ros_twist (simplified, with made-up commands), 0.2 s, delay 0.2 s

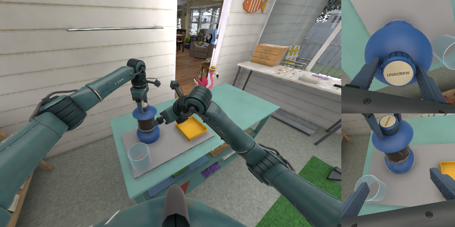R 484 36 284, 49 48 -73, 70 -71 0, 110. L 609 164 243, 1 1 -100, -100 10 -1, 67. Base. Camera 115 3 604, 77 2 -63, 3 -100 0

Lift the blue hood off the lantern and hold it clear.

right_twist: {linear: {x: 0.000, y: 0.000, z: 0.000}, angular: {x: 0.00, y: 0.00, z: 0.00}}
right_gripper: {position: 0.110}
left_twist: {linear: {x: 0.006, y: -0.001, z: 0.000}, angular: {x: 0.00, y: 0.00, z: -2.14}}
left_gripper: {position: 0.067}
cmd_vel: {linear: {x: 0.000, y: 0.000}, angular: {z: 0.00}}
